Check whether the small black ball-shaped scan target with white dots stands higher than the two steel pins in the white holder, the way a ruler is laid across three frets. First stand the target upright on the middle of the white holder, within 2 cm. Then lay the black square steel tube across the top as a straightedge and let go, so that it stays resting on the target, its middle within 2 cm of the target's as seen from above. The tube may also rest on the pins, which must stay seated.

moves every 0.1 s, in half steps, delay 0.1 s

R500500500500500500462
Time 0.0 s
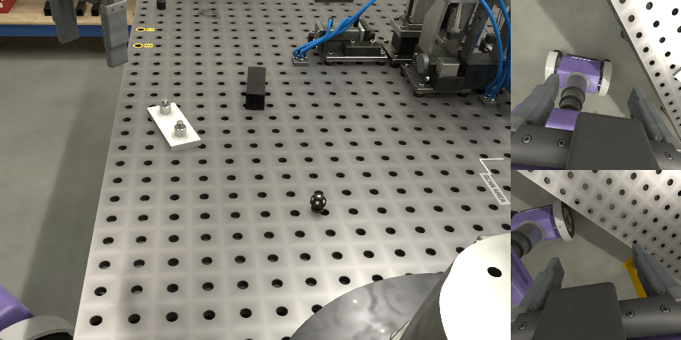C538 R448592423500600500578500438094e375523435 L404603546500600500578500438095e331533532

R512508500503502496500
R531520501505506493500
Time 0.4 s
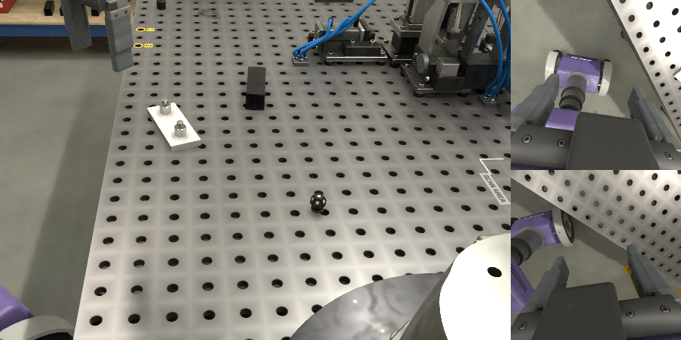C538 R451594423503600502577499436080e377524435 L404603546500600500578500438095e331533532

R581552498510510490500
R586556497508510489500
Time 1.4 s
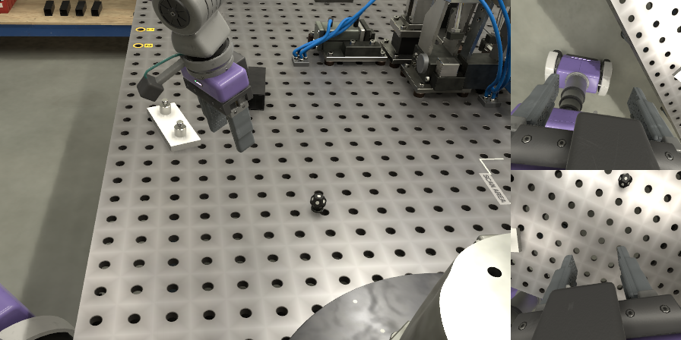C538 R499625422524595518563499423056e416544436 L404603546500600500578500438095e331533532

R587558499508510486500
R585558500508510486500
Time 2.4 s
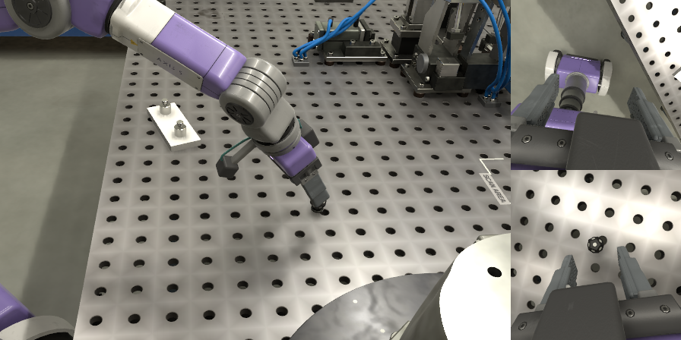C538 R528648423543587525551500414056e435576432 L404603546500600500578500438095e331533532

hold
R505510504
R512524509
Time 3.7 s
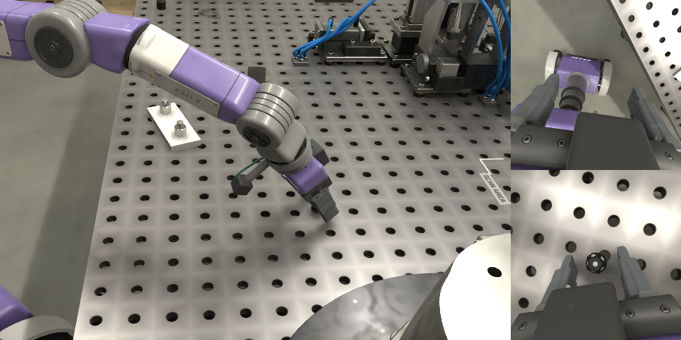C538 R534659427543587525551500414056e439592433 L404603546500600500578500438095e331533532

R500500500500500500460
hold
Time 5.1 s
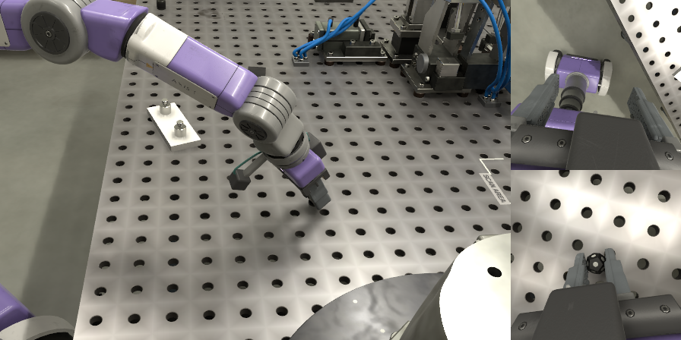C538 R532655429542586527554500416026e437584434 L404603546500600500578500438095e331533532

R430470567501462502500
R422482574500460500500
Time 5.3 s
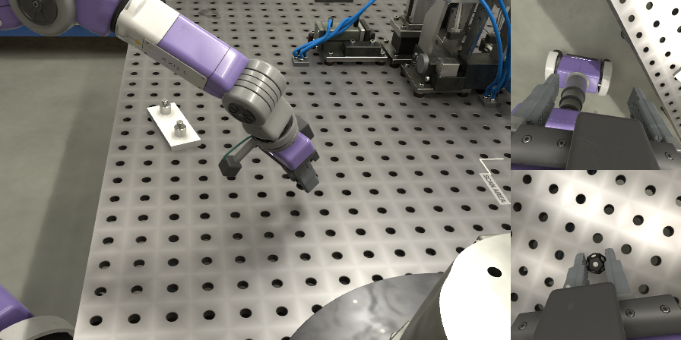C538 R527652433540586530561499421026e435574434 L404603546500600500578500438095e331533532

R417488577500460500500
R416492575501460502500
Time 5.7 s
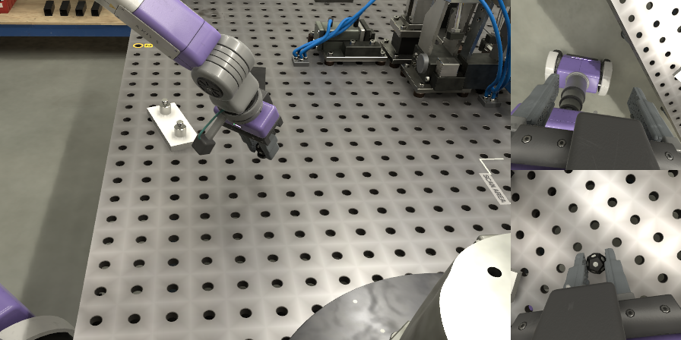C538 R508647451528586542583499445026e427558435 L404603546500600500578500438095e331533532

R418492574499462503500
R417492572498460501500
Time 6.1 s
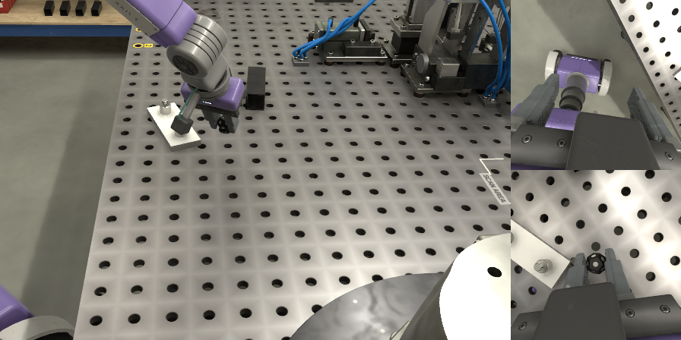C538 R489646467515587548596499472026e421550437 L404603546500600500578500438095e331533532

R424496566501462502500
R434498558500462500500
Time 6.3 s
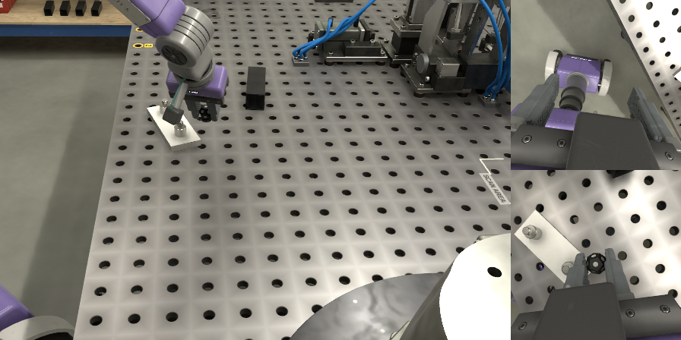C538 R480645475507587549599500486026e419546438 L404603546500600500578500438095e331533532

R448498543500468500500
R464498530501476502500
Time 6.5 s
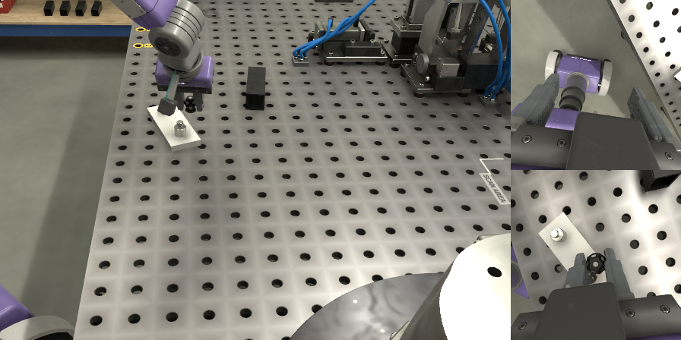C538 R473645481501587550600499500026e418545439 L404603546500600500578500438095e331533532

R481500515501486502500
hold
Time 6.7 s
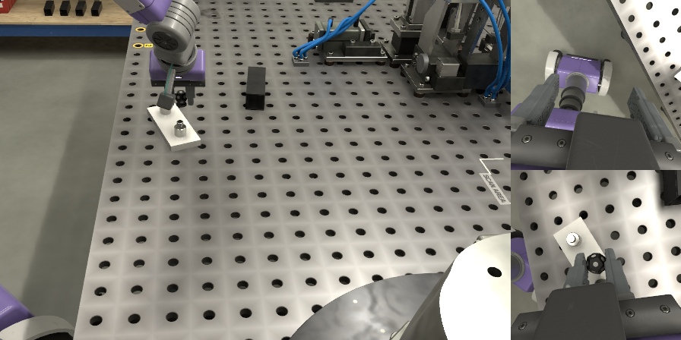C538 R469645485495586550600500510026e417544440 L404603546500600500578500438095e331533532

hold
hold
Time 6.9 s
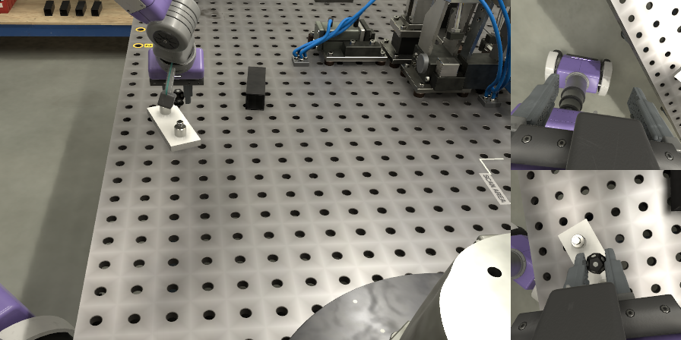C538 R468645485494586550599500512026e417544440 L404603546500600500578500438095e331533532

R500518500
R500536500
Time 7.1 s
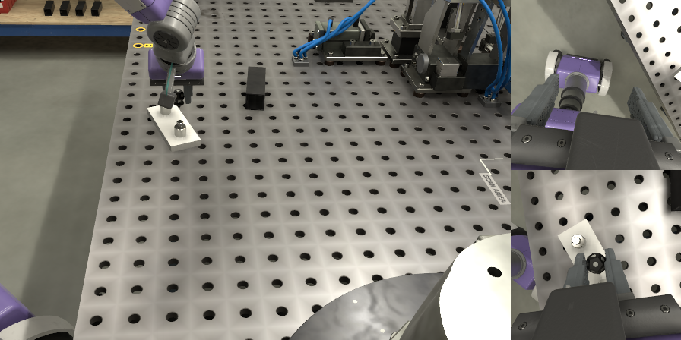C538 R468645485494586550599500512026e418544440 L404603546500600500578500438095e331533532

R500542500
R500538500
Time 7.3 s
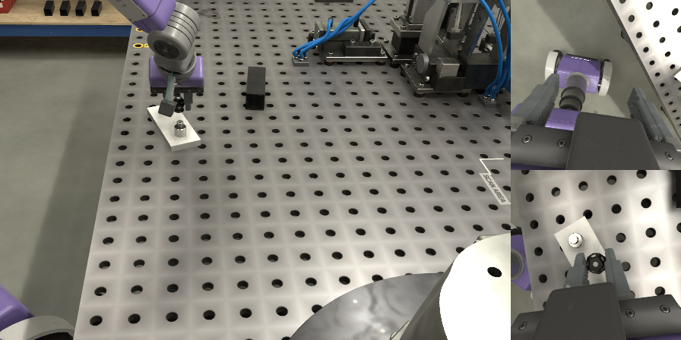C538 R468650485494586550599500512026e419546440 L404603546500600500578500438095e331533532

R500528500
R500518500
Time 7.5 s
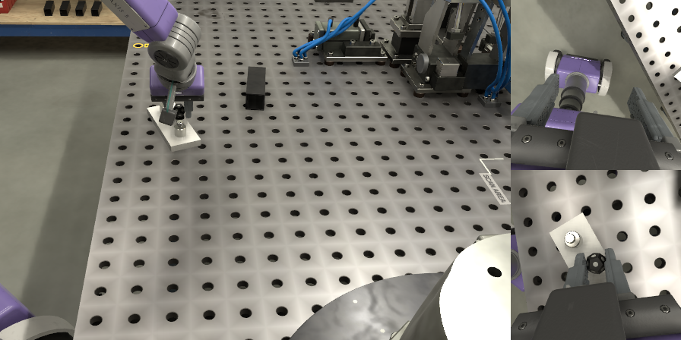C538 R468654485494586550599500512026e421549440 L404603546500600500578500438095e331533532

hold
R500502500
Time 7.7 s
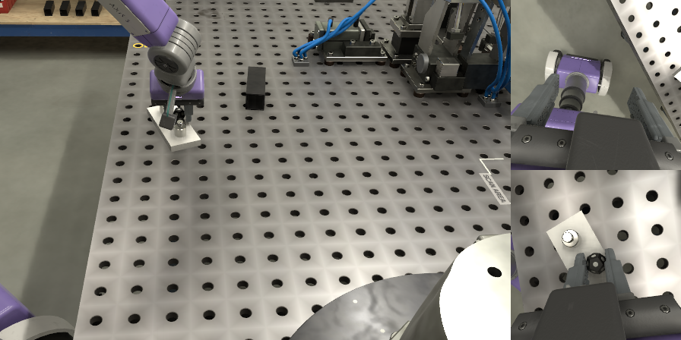C538 R468655485494586550599500512026e422550440 L404603546500600500578500438095e331533532

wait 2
R500500500500500500540
R500500500500500500540
R500500500500500500540
R500500500500500500540
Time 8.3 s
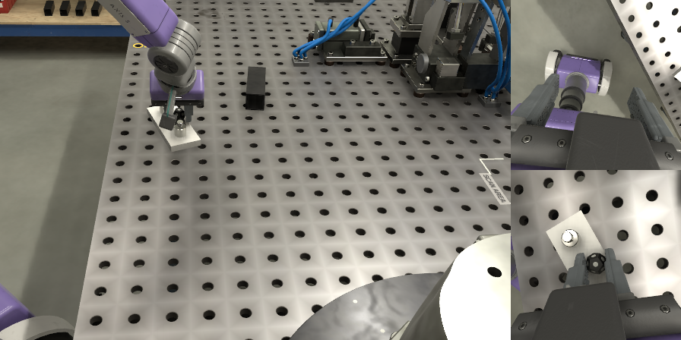C538 R468655485494586550599500512026e423550440 L404603546500600500578500438095e331533532

R500500500500500500539
hold
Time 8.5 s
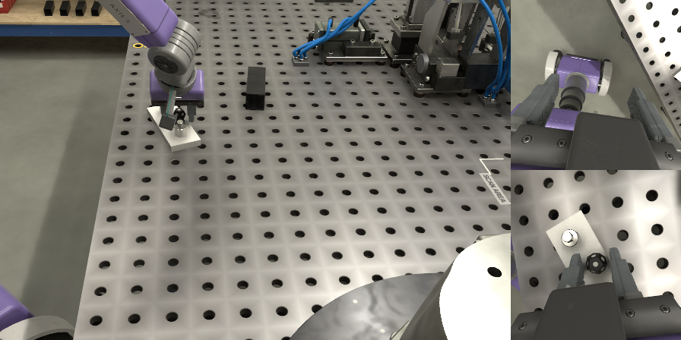C538 R468655485494586550599500512044e422550440 L404603546500600500578500438095e331533532

hold
hold
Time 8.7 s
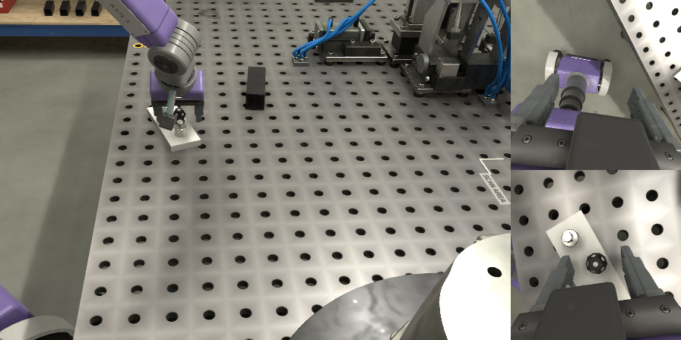C538 R468655485494586550599500512066e422550440 L404603546500600500578500438095e331533532

hold
hold
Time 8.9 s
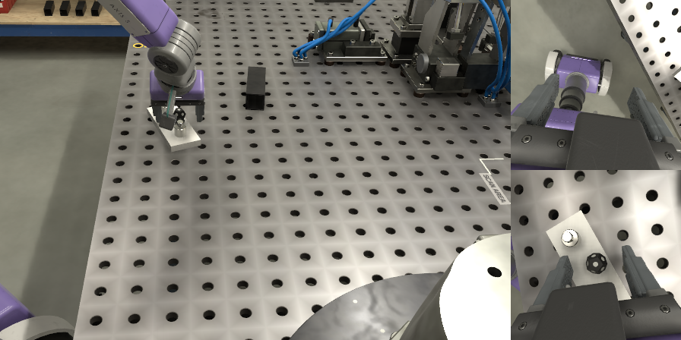C538 R468655485494586550599500512068e422550440 L404603546500600500578500438095e331533532

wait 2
R500480500496502500500
R503458501491504500500
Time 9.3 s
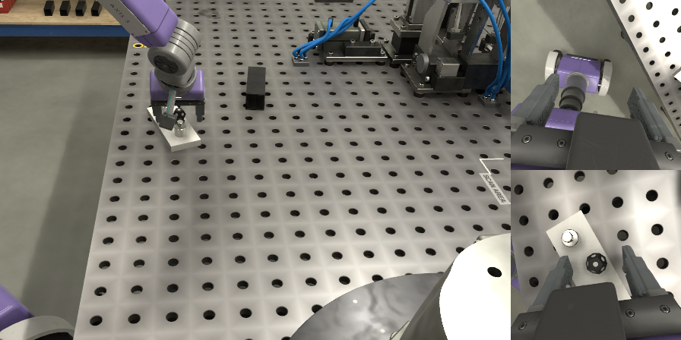C538 R468655485494586550599500512068e422550440 L404603546500600500578500438095e331533532

R515442514488506500500
R533440530488506500500
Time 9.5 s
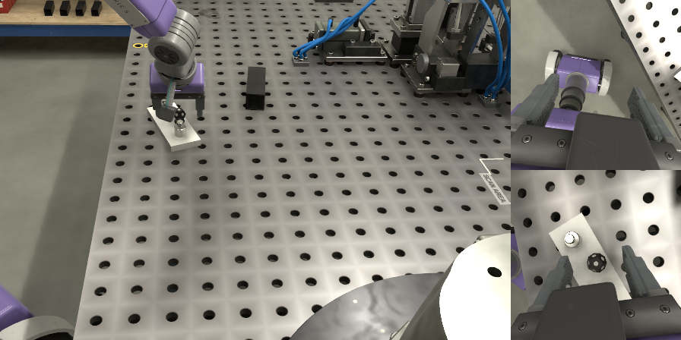C538 R468651485495588547599500510068e420547441 L404603546500600500578500438095e331533532

R554464550488504500500
R569494565490504499500
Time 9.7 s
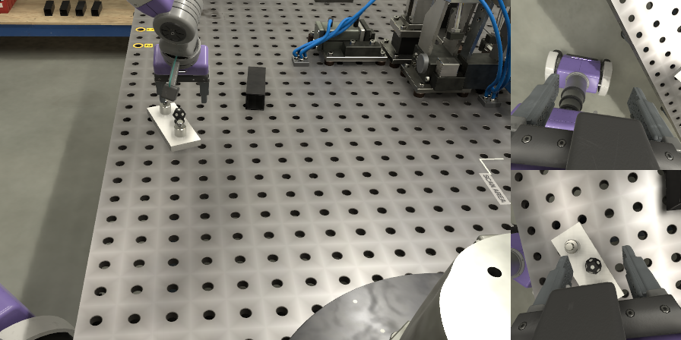C538 R471644488496590543600500508068e418544444 L404603546500600500578500438095e331533532

R574510573491506500500
R574510573490506499500
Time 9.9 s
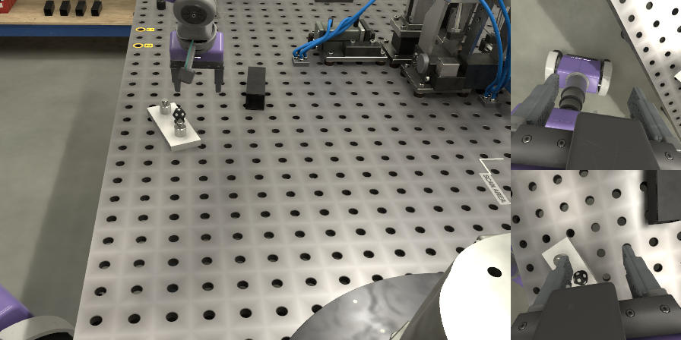C538 R477643493497591541600501507068e422548450 L404603546500600500578500438095e331533532

R573508572490504499500
R574508571490504499500
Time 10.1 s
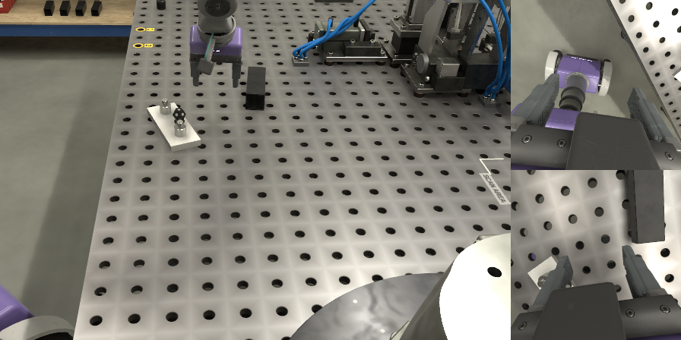C538 R487644503498593536600501504068e427554457 L404603546500600500578500438095e331533532

R570508566490506499500
R562508557490506499500
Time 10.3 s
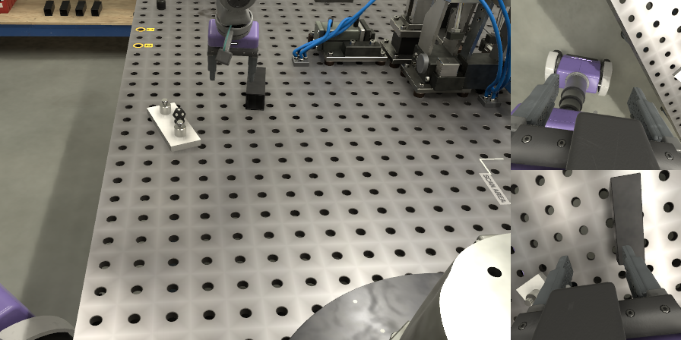C538 R495645511498594533600501503068e432562465 L404603546500600500578500438095e331533532

R548506544489506497500
R533504530489504497500
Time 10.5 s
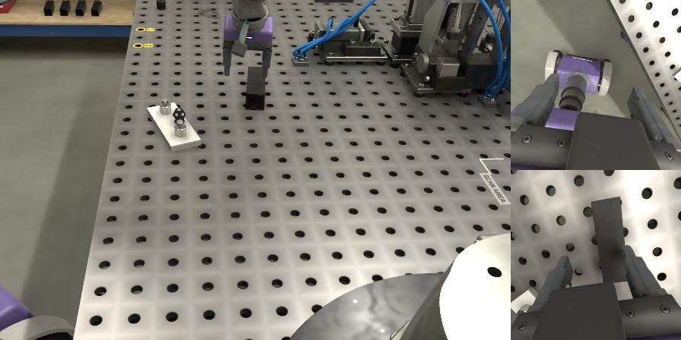C538 R501646518499596529600501501068e435572473 L404603546500600500578500438095e331533532

R518500515
hold
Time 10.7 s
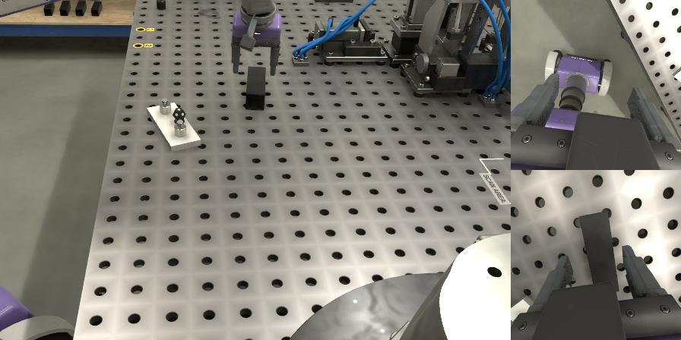C538 R505646521500597525600501499068e436581479 L404603546500600500578500438095e331533532

hold
hold
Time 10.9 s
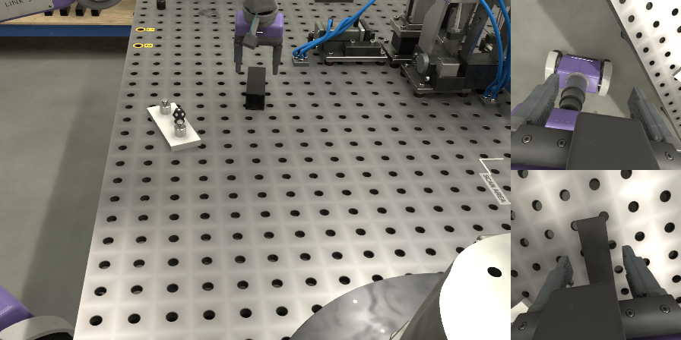C538 R506646522500597524600500499068e436584480 L404603546500600500578500438095e331533532

R500518500500502500500
R500538500
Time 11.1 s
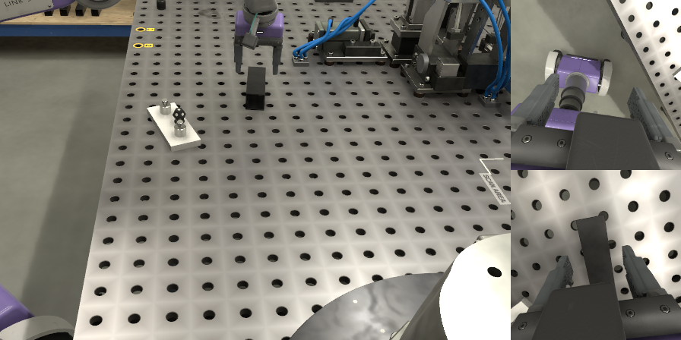C538 R506646522500597524600500499068e436584480 L404603546500600500578500438095e331533532

R500546500500500500500
R500544500
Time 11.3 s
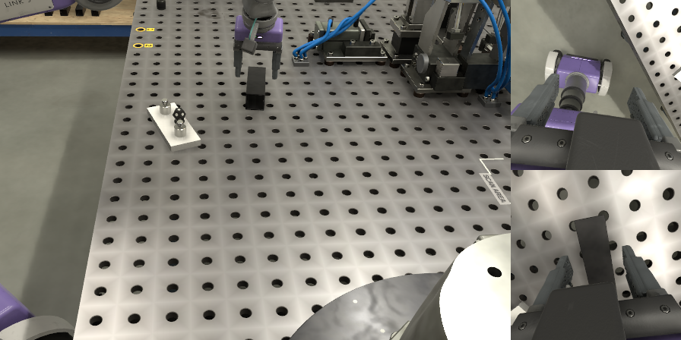C538 R506650522500597524600500498068e437585480 L404603546500600500578500438095e331533532

R502538499
R502530499
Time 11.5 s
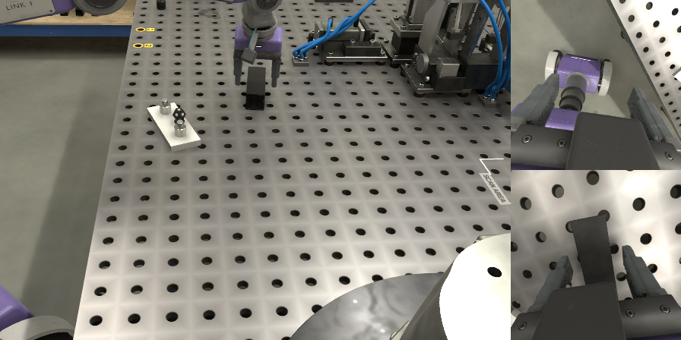C538 R506655522500597524600500498068e437587480 L404603546500600500578500438095e331533532

R500516500
R500504500
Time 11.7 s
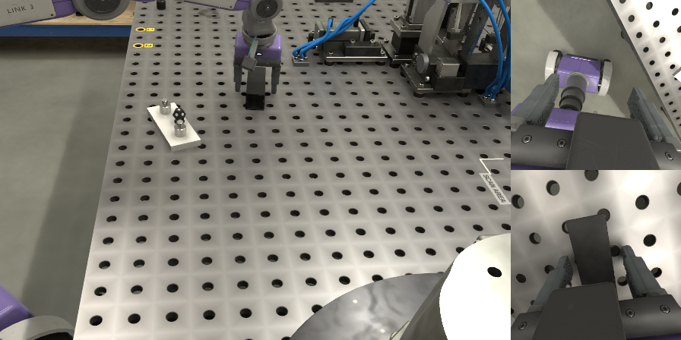C538 R506659522500597524600500498068e437589480 L404603546500600500578500438095e331533532

hold
hold
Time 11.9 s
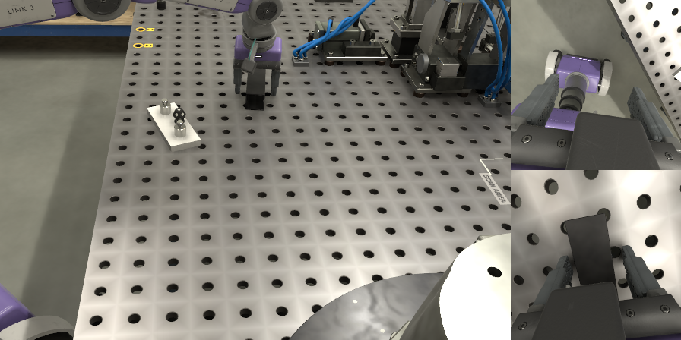C538 R506659522500597524600500498068e437589480 L404603546500600500578500438095e331533532

R500500500500500500460
R500500500500500500460
R500500500500500500460
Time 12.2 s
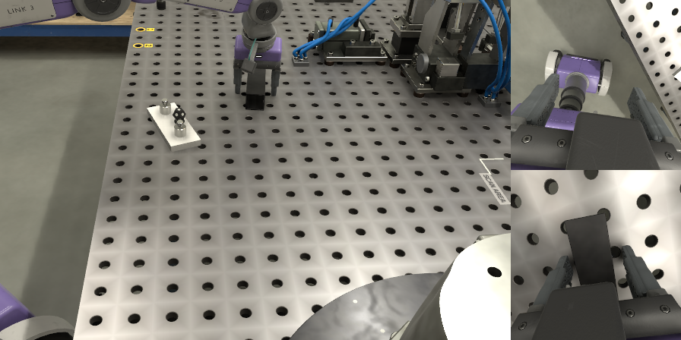C538 R506659522500597524600500498068e437589480 L404603546500600500578500438095e331533532

hold
R500500500500500500460
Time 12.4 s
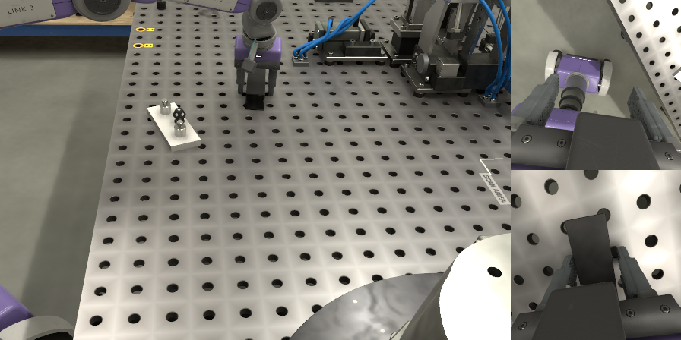C538 R506659522500597524600500498049e437589480 L404603546500600500578500438095e331533532

R500500500500500500460
R500500500500500500490
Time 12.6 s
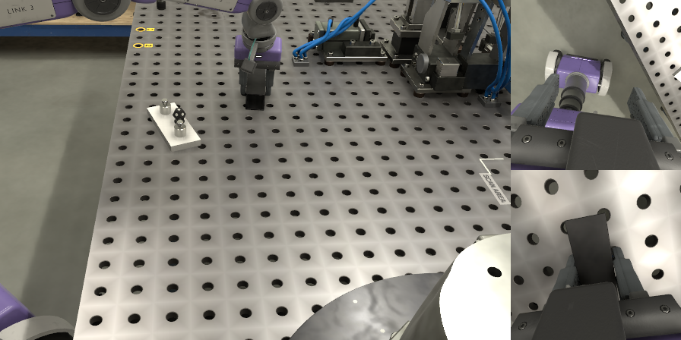C538 R506659522500597524600500498044e437589480 L404603546500600500578500438095e331533532

R500500500500500500490
R500500500500500500490
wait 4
R497478499500494500500
R492454498499490503500
